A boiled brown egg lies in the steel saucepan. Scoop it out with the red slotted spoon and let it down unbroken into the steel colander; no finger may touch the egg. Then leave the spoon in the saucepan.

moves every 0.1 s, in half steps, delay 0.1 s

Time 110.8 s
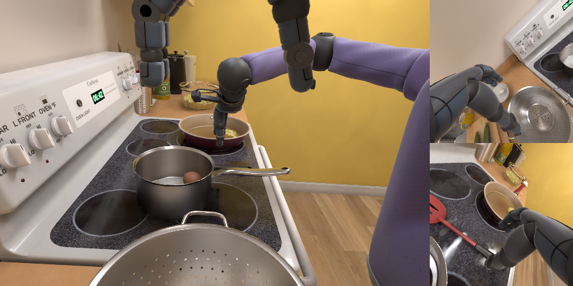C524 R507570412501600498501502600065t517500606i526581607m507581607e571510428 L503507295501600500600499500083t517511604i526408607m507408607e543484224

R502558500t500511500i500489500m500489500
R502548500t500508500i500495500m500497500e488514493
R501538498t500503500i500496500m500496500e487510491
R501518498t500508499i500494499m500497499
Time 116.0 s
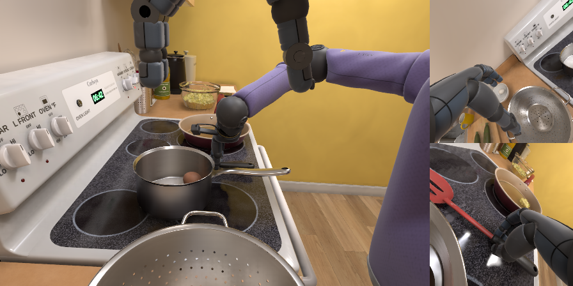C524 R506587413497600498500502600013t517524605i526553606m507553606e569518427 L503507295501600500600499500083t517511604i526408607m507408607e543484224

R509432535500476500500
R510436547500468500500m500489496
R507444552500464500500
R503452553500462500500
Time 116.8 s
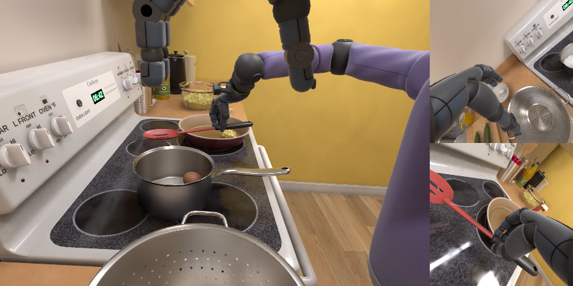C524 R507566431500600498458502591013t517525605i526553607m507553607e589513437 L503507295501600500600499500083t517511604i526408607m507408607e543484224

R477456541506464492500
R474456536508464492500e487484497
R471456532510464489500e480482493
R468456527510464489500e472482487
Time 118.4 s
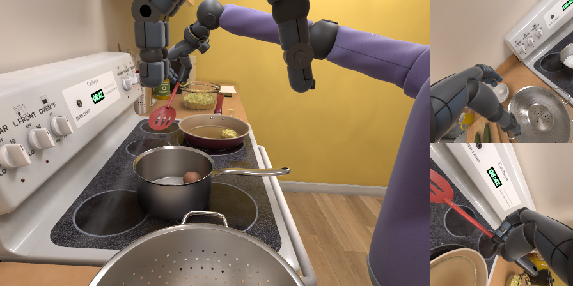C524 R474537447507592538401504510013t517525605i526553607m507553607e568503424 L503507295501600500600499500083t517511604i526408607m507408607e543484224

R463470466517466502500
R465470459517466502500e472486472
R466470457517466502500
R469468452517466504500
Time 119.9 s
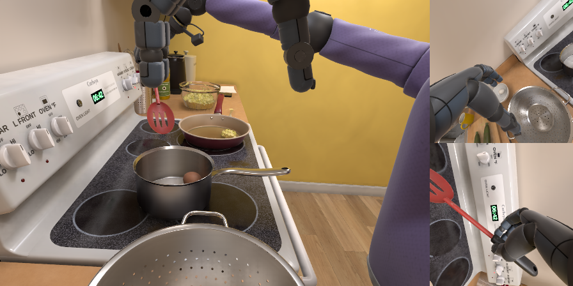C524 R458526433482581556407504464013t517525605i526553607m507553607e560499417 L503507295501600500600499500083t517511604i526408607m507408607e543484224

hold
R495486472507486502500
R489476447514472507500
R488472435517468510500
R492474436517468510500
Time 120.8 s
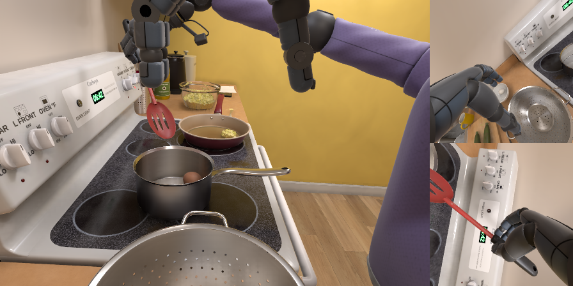C524 R454519414456568558423505436013t517525605i526553607m507553607e562498418 L503507295501600500600499500083t517511604i526408607m507408607e543484224

R507490469506484507500
hold
R503498497
hold
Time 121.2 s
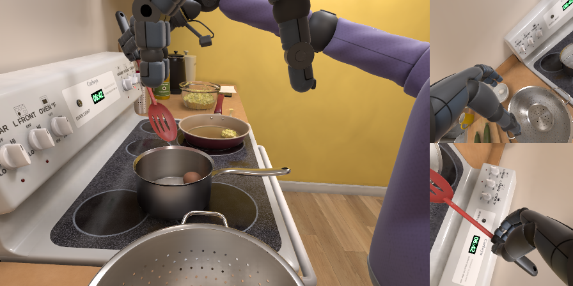C524 R455517408445563555432505427013t517525605i526553607m507553607e564499420 L503507295501600500600499500083t517511604i526408607m507408607e543484224

R505498497
R506514499502500500500
R510534499
R516554498505502503500
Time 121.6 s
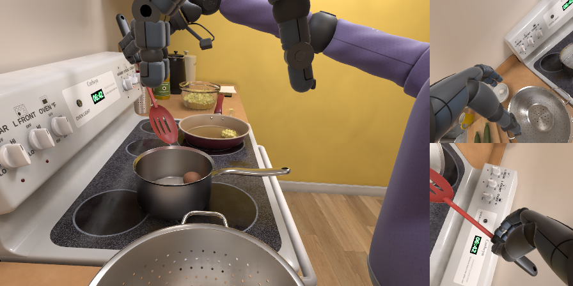C524 R455520408445563556432505427013t517525605i526553607m507553607e564499420 L503507295501600500600499500083t517511604i526408607m507408607e543484224

R523558494510502508500
R536540479517500516500
R546516461522500523500
R550502452525500527500
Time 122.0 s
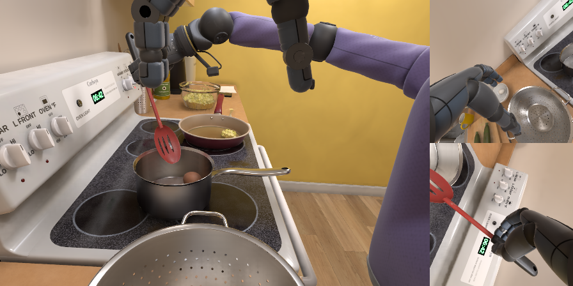C524 R461530405441552561431506428013t517525605i526553607m507553607e568504425 L503507295501600500600499500083t517511604i526408607m507408607e543484224

R550500452525500527500
R545514458522500523500
R533526469517500518500e500518502
R515536486506500507500
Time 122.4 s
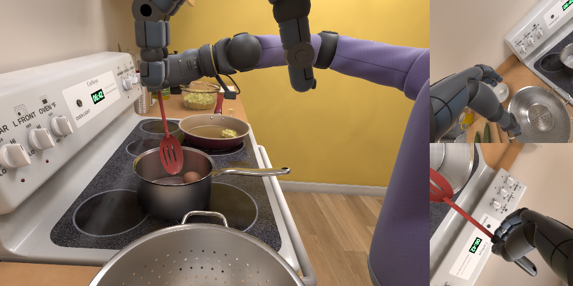C524 R470533396433530568430506429013t517525605i526553607m507553607e573509429 L503507295501600500600499500083t517511604i526408607m507408607e543484224

R499534502497500497500
R490528511491500490500
R491514513489500488500
R495508514488500486500
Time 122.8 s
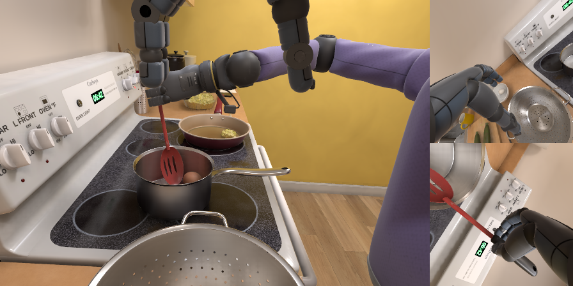C524 R469540397434534567430506429013t517525605i526553607m507553607e573511429 L503507295501600500600499500083t517511604i526408607m507408607e543484224

R499506513489500488500
R504506509489504490500
R510504506492508492500
R514502505494512493500
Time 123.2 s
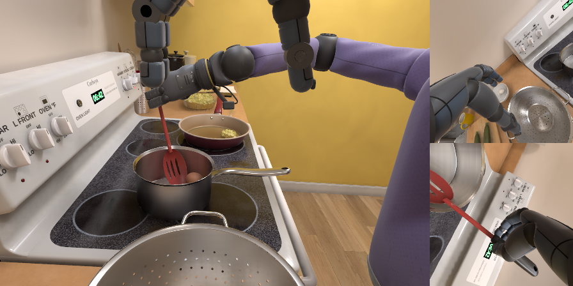C524 R469542400439544565429506430013t517525605i526553607m507553607e573511429 L503507295501600500600499500083t517511604i526408607m507408607e543484224

R516500504497514495500
R516500504497516497500
R516498506498518499500t500524491m500489495
R516498504498520499500
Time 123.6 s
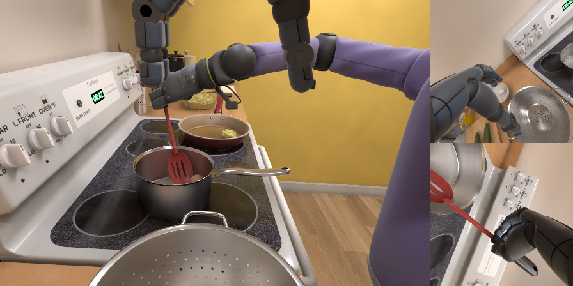C524 R472543402448548570422506438013t517525605i526553607m507553607e573510429 L503507295501600500600499500083t517511604i526408607m507408607e543484224

R517498504498520499500
R517498504498520499500
R520498505500520498500
R519498503500520498500
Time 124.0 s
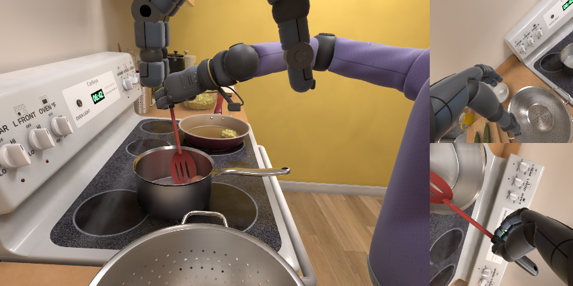C524 R476544404459550576414506450013t517525605i526553606m507553606e572511428 L503507295501600500600499500083t517511604i526408607m507408607e543484224

R521498503498522499500e487492491
R521500503496522499500
R523500500496522499500
R524500498497522497500
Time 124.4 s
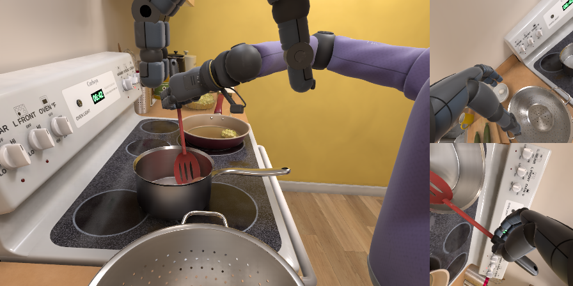C524 R480544405472552581407506464013t517525605i526553606m507553606e570510427 L503507295501600500600499500083t517511604i526408607m507408607e543484224

R524500498498522499500
R522500497498522499500
R522500497496522499500
R522500498496522499500
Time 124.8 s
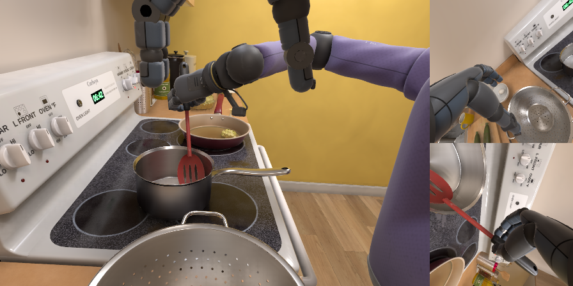C524 R485545405486554583402506479013t517525605i526553606m507553606e568510426 L503507295501600500600499500083t517511604i526408607m507408607e543484224

R522502498494520500500
R522504498493520498500
R522504498492520500500
R522504498492520500500
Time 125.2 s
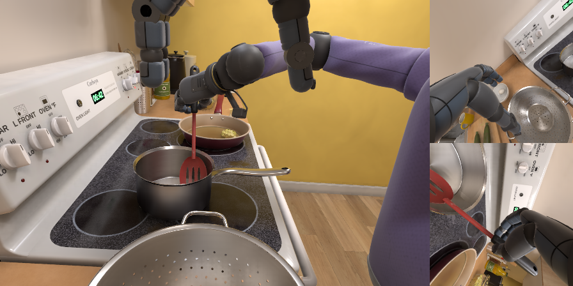C524 R489547405499558581400506495013t517525605i526553606m507553606e566510424 L503507295501600500600499500083t517511604i526408607m507408607e543484224

R522504498492520500500
R522504497492520500500
R523506494490520501500
R523506494490520501500e492500494
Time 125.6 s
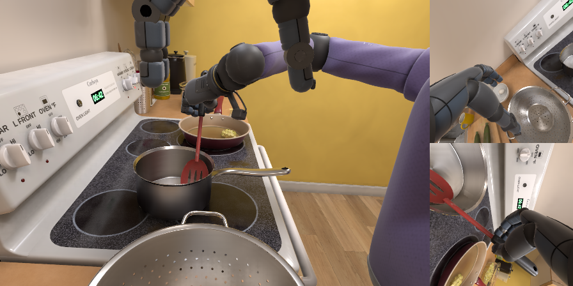C524 R494548405511564576401506509013t517525605i526553606m507553606e565511424 L503507295501600500600499500083t517511604i526408607m507408607e543484224

R523506492492520500500e492498494
R523506492492520502500e489500490
R520506491492520502500
R520508491490520502500
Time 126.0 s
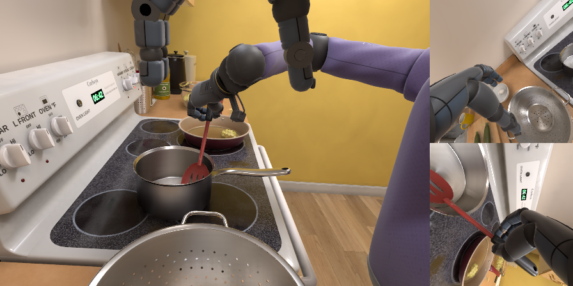C524 R499551404521569570403506524013t517525605i526553606m507553606e564511423 L503507295501600500600499500083t517511604i526408607m507408607e543484224

R518506489492518502500
R511502493496512501500
hold
hold
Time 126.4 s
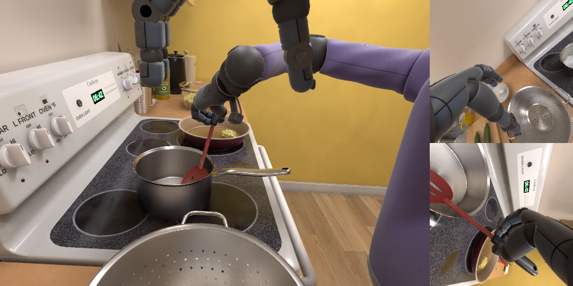C524 R502553402528572564406506534013t516525605i526553606m507553606e563512422 L503507295501600500600499500083t517511604i526408607m507408607e543484224

R503496497
hold
R505500495496504501500
R508504492493512504500
R512508489493516504500
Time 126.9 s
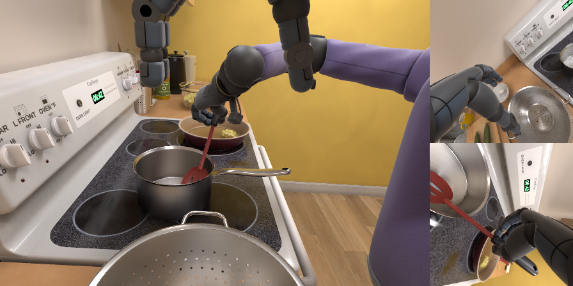C524 R502553402529573562407506536013t516525605i526553606m507553606e563512422 L503507295501600500600499500083t517511604i526408607m507408607e543484224

R512508489493518504500
R513508486493520504500e486492487
R513506484493522504500e489482488
R511506485493522504500e486484485
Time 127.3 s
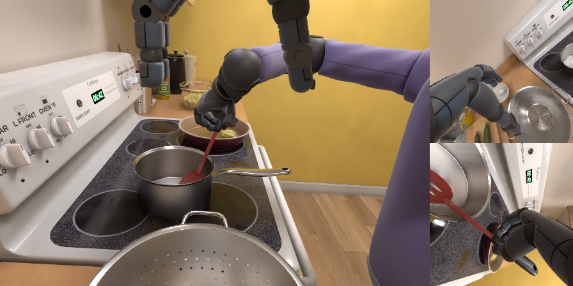C524 R504556399535577553413506548013t516525605i526553606m507553606e561512421 L503508295501600500600499500083t517511604i526408607m507408607e543484224

R511506485493520504500e486488485
R511508485495520505500e488484486
R509506485495522505500e488486486
R507504486495522505500e485486483
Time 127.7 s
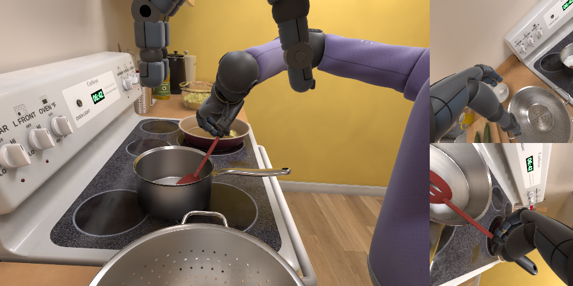C524 R506558396540581544421506561013t516525605i526553606m507553606e559509418 L503507295501600500600499500083t517511604i526408607m507408607e543484224

R507506486495520503500e485482481
R506504482495520503500e485484481
R506504482497522503500e484482479
R506506484497522505500e482484478
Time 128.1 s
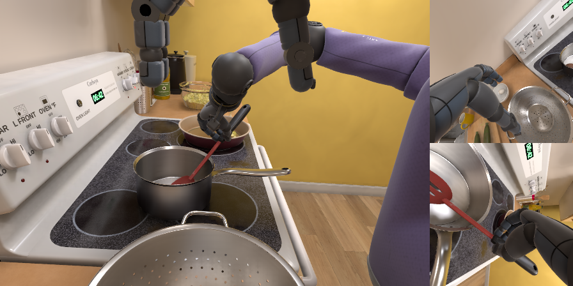C524 R507560393544583534432506573013t516525605i526553606m507553606e557505415 L503508295501600500600499500083t517511604i526408607m507408607e543484224

R502502485497522505500e484486479
R501506489497520505500e487490483 Le499502502
R497510497496518507500e493490487
R496512501494512508500t502524491m500488495
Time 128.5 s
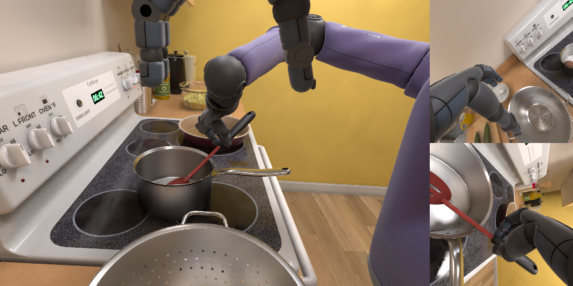C524 R507562390545586525444506582013t516525605i526553606m507553606e554502411 L503508295501600500600499500083t517511604i526408607m507408607e543484224

R495510503494508510500
R497508503498506507500
hold
hold
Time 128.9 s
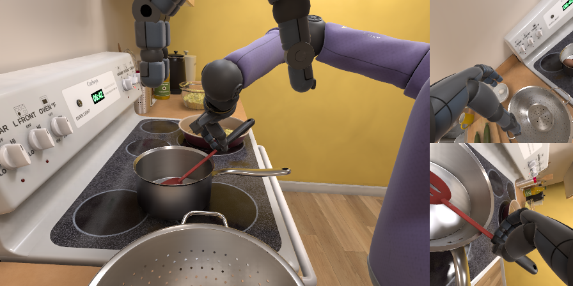C524 R506565391542589520448506585013t516525605i526553606m507553606e555502412 L503507295501600500600499500083t517511604i526408607m507408607e543484224

hold
hold
R502498500
R500498500
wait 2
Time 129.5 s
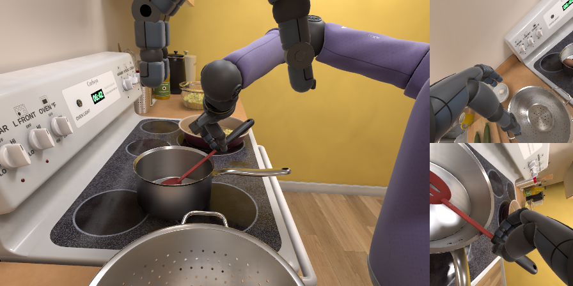C524 R506565391542589520448506585013t516525605i526553606m507553606e555503412 L503507295501600500600499500083t517511604i526408607m507408607e543484224

hold
R502498500498502500500t501513496i500490496m500494497
Rt499500500i500499500m500499500
R504496499498502500500t500498500i500502500m500502500
R504496499498504500500t500496500i500505500m500505500
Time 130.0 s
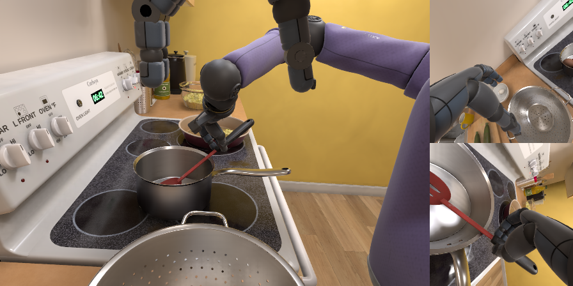C524 R506565391542589519449506586015t516523605i526554607m507554607e555503412 L503507295501600500600499500083t517511604i526408607m507408607e543484224

R502496500496506499500t501491500i500512500m500512500
R502496501491510498500t501490500m500512500
R503496503483516496500t501494500i500507500m500508500
R503496505476524496500t500498500
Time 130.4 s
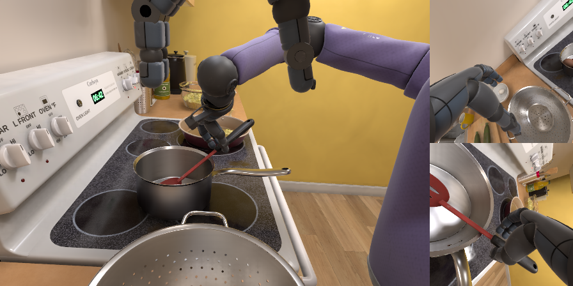C524 R506564391544589511454511588034t517515606i526565607m507565607e555503413 L503507295501600500600499500083t517511604i526408607m507408607e543484224

R503496505474528496500t500501500
R503494505474528496500m500500499
R505494505474526496500
R505496505474526496500
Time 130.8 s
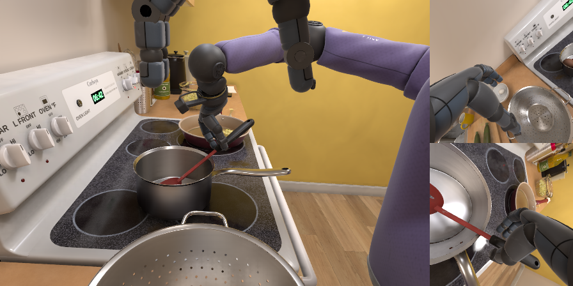C524 R506564392546587485473530591035t517514605i526566607m507566607e557505416 L503507295501600500600499500083t517511604i526408607m507408607e543484224

R505496505474528496500
R505496505474528494500
R505496505472526495500
R505496505474526496500
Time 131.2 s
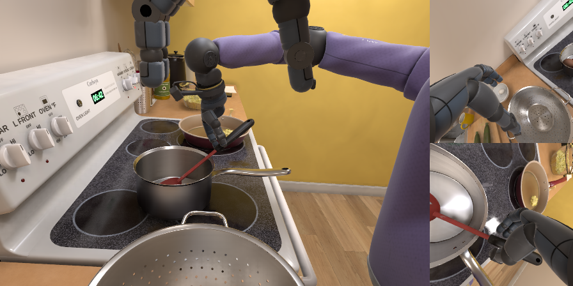C524 R507564393544580459493549587035t517515605i526566606m507566606e560507419 L503507295501600500600499500083t517511604i526408607m507408607e543484224

R507496504474528496500e511506512
R507498502474528496500
R507498502474526496500
R507500504474526494500
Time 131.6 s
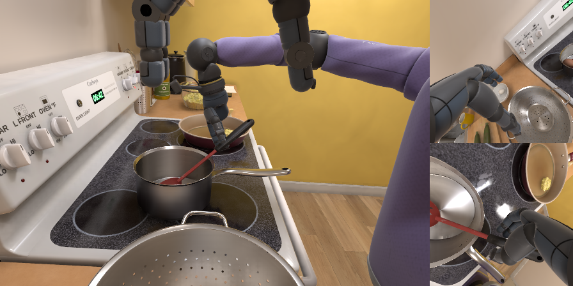C524 R507564393535569436511565576035t517515605i526566606m507566606e563509422 L503507295501600500600499500083t517511604i526408607m507408607e543484224

R507498504474528494500
R509498502474528496500
R509498502474528496500
R509498502474526496500
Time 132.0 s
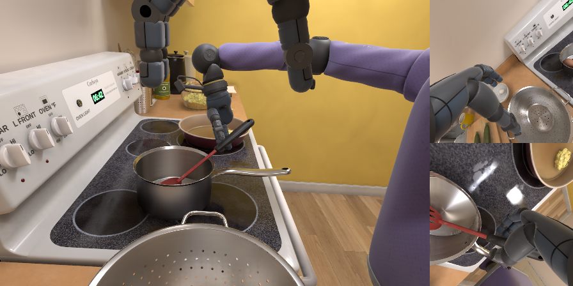C524 R508564394522553418527577558035t517515605i526566606m507566606e568513426 L503507295501600500600499500083t517511604i526408607m507408607e543484224

R509498502474526496500
R508498500474526496500
R506498499485516498500
hold
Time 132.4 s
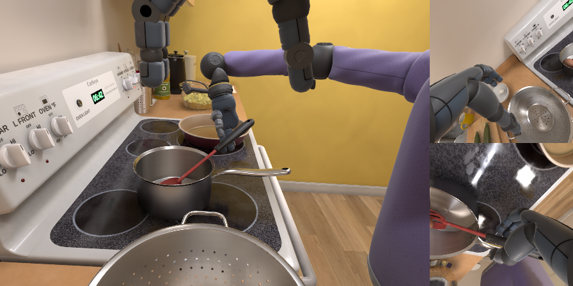C524 R509564394506537407539585536035t517515605i526566606m507566606e573516430 L503507295501600500600499500083t517511604i526408607m507408607e543484224

R503498497500500500500
hold
hold
R504496499500500500500
hold
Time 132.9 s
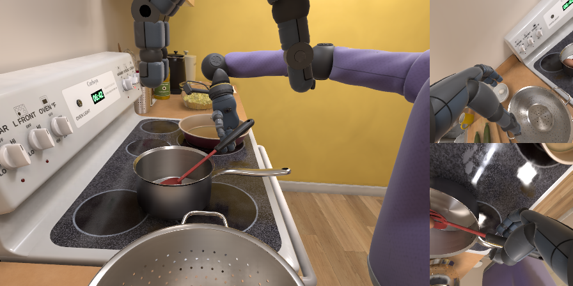C524 R509564394506536407539585535035t517515605i526566606m507566606e574517430 L503507295501600500600499500083t517511604i526408607m507408607e543484224

R503496497
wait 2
R503498497t500505500i500495500m500495500
hold
R503498497
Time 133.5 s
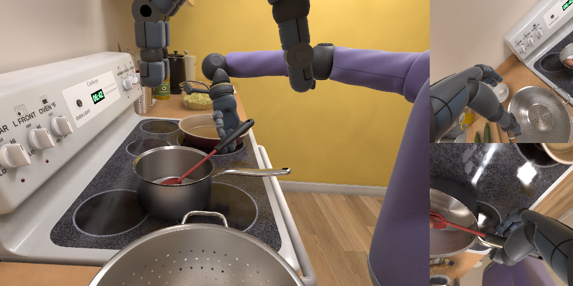C524 R509564394506536407539585535034t517515605i526565606m507565606e574517430 L503507295501600500600499500083t517511604i526408607m507408607e543484224

Rt500504500i500495500m500495500
Rt500504500i500495500m500495500
hold
Rt500504500i500495500m500495500
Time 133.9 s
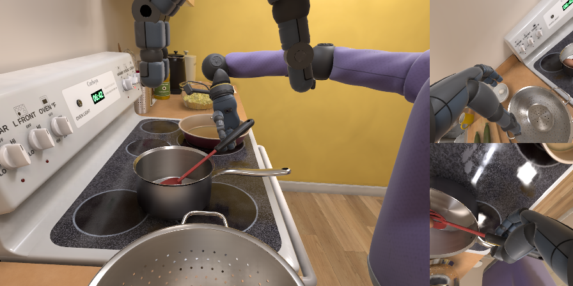C524 R509564394506536407539585535022t517520606i526558606m507558606e574517430 L503507295501600500600499500083t517511604i526408607m507408607e543484224

Rt500504500i500495500m500495500
Rt500504500
Rt500504500i500495500m500495500
Rt500504500i500495500m500501500
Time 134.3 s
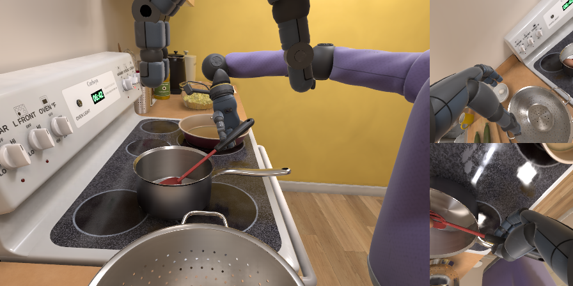C524 R509564394506536407539585535013t517525606i526553606m507553606e574517430 L503507295501600500600499500083t517511604i526408607m507408607e543484224

Rt500501500i500495500m500501500
R503494497499504502500t500506498i500497498m500498499
R503492497497508505500t501516494i500490495m500494497
R504492499497508505500t502525490i500484492m500491496
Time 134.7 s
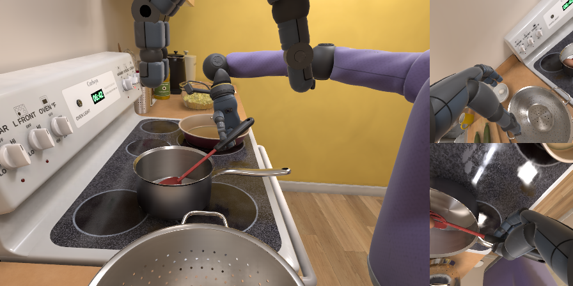C524 R509563394504535407539586534009t517527606i526552607m507552607e575517430 L503507295501600500600499500083t517511604i526408607m507408607e543484224

R502494500495506505500t502525489i500483491m500490496
R501494498493504504500i500483491
R503494497493502504500
R503494497493502506500i500483491
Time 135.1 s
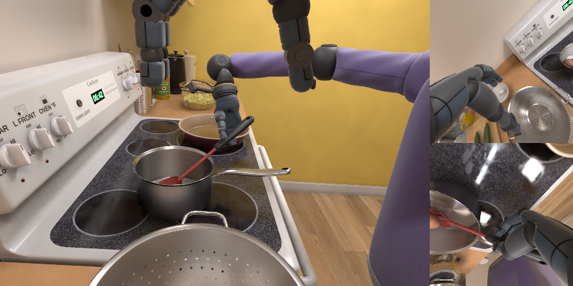C524 R509563394499532405537588529006t518528605i526551606m507551606e577517432 L503507295501600500600499500083t517511604i526408607m507408607e543484224

R504494499493502506500
R506494500493502506500
R511494501492502510500
R514496505491500513500
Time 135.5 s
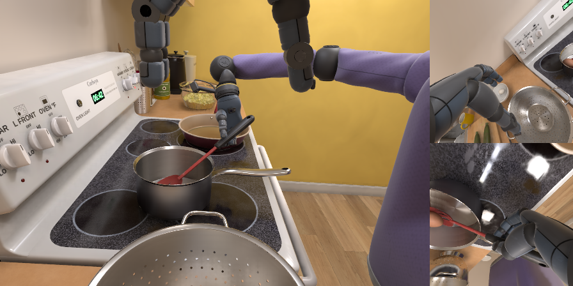C524 R510562394497527404534591524006t518528605i526551606m507551606e579518433 L503507295501600500600499500083t517511604i526408607m507408607e543484224

R517498508491500515500
R517502508490500517500
R518506508488500519500
R516508506486500520500
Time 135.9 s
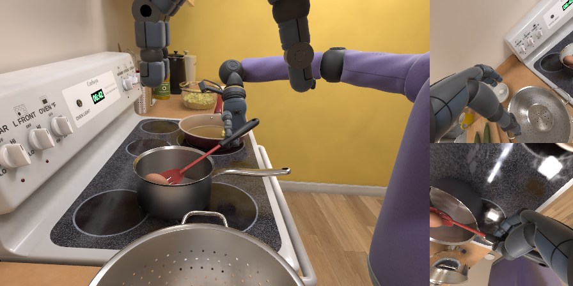C524 R513563396494520402524596518006t518528605i526551606m507551606e585519436 L503507295501600500600499500083t517511604i526408607m507408607e543484224

R516510506485500522500
R514506505485500522500
R512500505486500520500
R511494503488500519500
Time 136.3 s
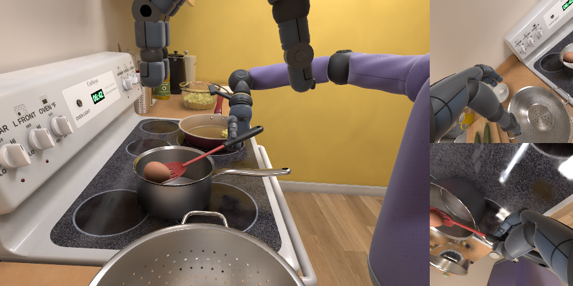C524 R515565398492508401509599508006t518528605i526551606m507551606e592520438 L503507295501600500600499500083t517511604i526408607m507408607e543484224

R511488501490500517500
R509482502491500515500
R509480502492500510500
R506486500
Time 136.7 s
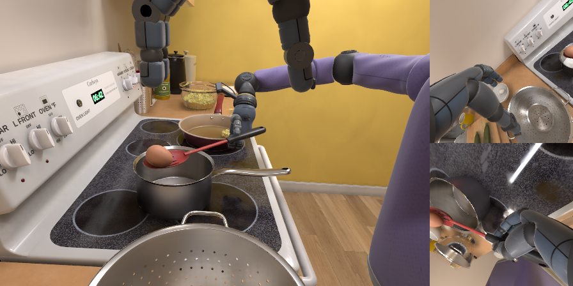C524 R517563399492500400498600501006t518528605i526551606m507551606e596520439 L503507295501600500600499500083t517511604i526408607m507408607e543484224

R504492499499500502500
hold
hold
hold
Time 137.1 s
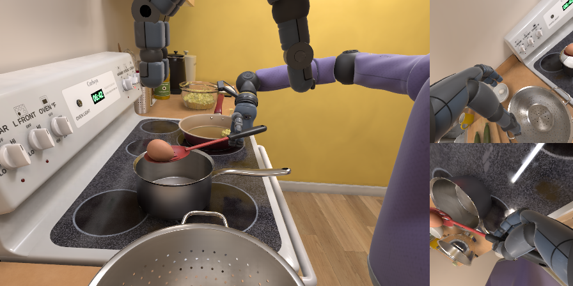C524 R517562399491499400496600499006t518528605i526551606m507551606e598520439 L503507295501600500600499500083t517511604i526408607m507408607e543484224

hold
hold
R501498496
hold
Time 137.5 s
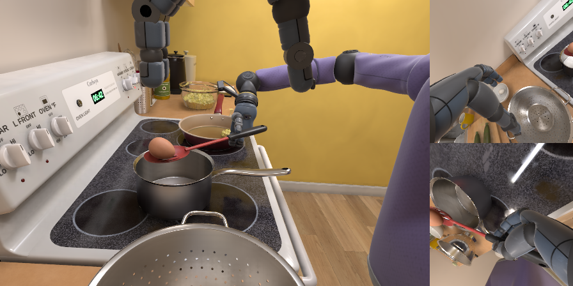C524 R517562399491499400496600500006t518528605i526551606m507551606e598520439 L503507295501600500600499500083t517511604i526408607m507408607e543484224

hold
hold
hold
hold
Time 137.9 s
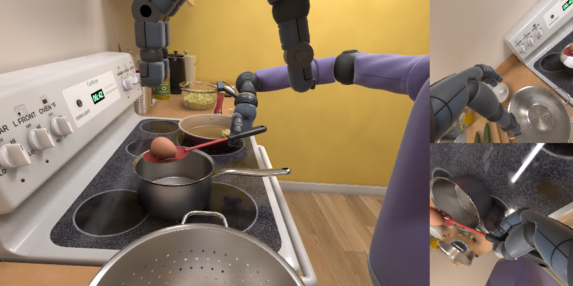C524 R517562399491499400496600499006t518528605i526551606m507551606e597520439 L503507295501600500600499500083t517511604i526408607m507408607e543484224

hold
hold
hold
hold
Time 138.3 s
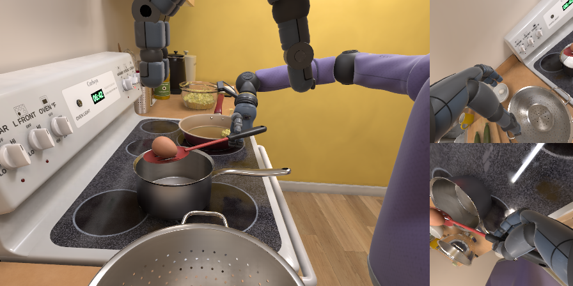C524 R517562399491499400496600499006t518528605i526551606m507551606e597520439 L503507295501600500600499500083t517511604i526408607m507408607e543484224

hold
Rt500524489
hold
hold
